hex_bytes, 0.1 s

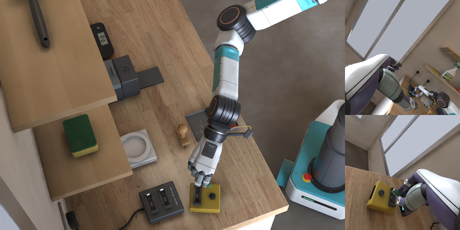R 46 1348 656, -21 97 -16, -32 -22 -92, 7, tips 16 36 121, 23 58 122, 5 57 122, -8 29 64, -17 31 56. L 469 1135 573, -89 16 42, 44 9 89, 93, tips 15 10 122, 21 -103 119, 4 -105 123, -13 -106 119, -28 -102 98. Camera 1435, -3 84 55, 100 3 0

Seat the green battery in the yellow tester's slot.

7FE81F816845820982FFF80080080080080080080480E80A800800800800800800800800800800800800000800800800800800800800800800800800800800800800
